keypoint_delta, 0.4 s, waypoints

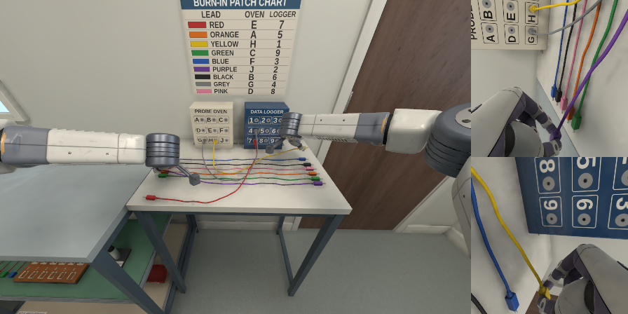R 279 343 578, 70 71 13, -18 0 98, 1, tips 15 35 124, 16 59 125, 7 44 63, -10 42 57, -22 41 52. L -262 335 423, -69 70 15, -21 -1 -98, 0, tips 15 -36 124, 17 -57 125, 7 -44 67, -10 -40 60, -21 -40 54. Base. Head 0 34. Camera 399, 0 56 83, 100 0 0

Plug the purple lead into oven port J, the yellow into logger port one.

R480455441486500557477500545t501509497i501491497m500501500r499501499l500501500 L540478512512499551529499554t502484494i502516494m500500497r500500499l500499498 B500500500 E499500
